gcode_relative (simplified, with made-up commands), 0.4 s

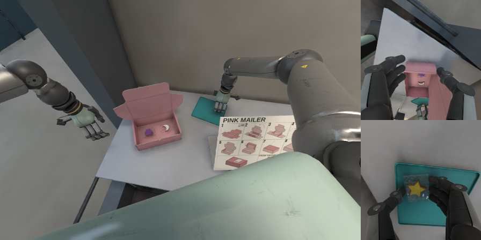R 591 -430 26, -1 1 -100, -86 51 1, 48, tips 0 -41 145, 23 24 147, 0 24 147, -23 24 147. L 533 228 188, -1 -17 -99, 100 -1 -1, 67, tips 0 44 145, 23 -41 147, 0 -41 147, -23 -41 147. Base. Head -17 56. Camera 124 -21 732, 53 -16 -83, -30 -96 0

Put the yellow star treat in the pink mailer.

T1 G91 G1 X-7.5 Y27.7 Z57.6 A0.0 B-0.2 C2.2 S32.5
T2 G91 G1 X-0.4 Y-0.2 Z0.3 A0.0 B0.0 C0.0 S67.6
